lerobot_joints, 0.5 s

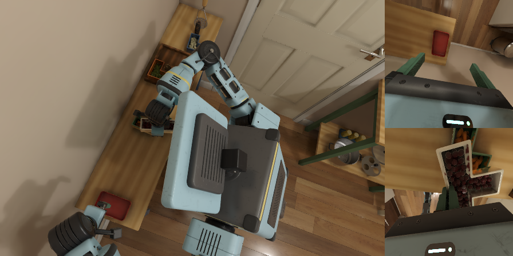R joints 147 30 -96 112 -69 88 61, 439 -95 110, 1 1 -100, 33 -94 -1, 4. L joints 8 136 47 92 132 -98 35, 469 313 275, 0 0 -100, 0 100 0, 110. Torso joints 314. Base. Camera 297 182 1063, 1 -34 -94, -93 -34 12
{"right_j1.pos": 147.0, "right_j2.pos": 30.5, "right_j3.pos": -96.1, "right_j4.pos": 112.0, "right_j5.pos": -68.9, "right_j6.pos": 87.5, "right_j7.pos": 60.9, "right_grip.pos": 3, "left_j1.pos": 7.8, "left_j2.pos": 136.4, "left_j3.pos": 47.2, "left_j4.pos": 92.5, "left_j5.pos": 131.9, "left_j6.pos": -97.9, "left_j7.pos": 34.5, "left_grip.pos": 100, "t1.pos": 314.4, "forward.pos": 0.0, "left.pos": 0.0, "turn_left.pos": 0.0}

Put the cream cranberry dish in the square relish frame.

{"right_j1.pos": 146.7, "right_j2.pos": 52.8, "right_j3.pos": -93.5, "right_j4.pos": 125.2, "right_j5.pos": -69.9, "right_j6.pos": 94.0, "right_j7.pos": 26.1, "right_grip.pos": 0, "left_j1.pos": 7.7, "left_j2.pos": 136.4, "left_j3.pos": 47.2, "left_j4.pos": 92.6, "left_j5.pos": 131.8, "left_j6.pos": -97.9, "left_j7.pos": 34.5, "left_grip.pos": 100, "t1.pos": 314.7, "forward.pos": -0.1, "left.pos": -0.1, "turn_left.pos": 0.0}
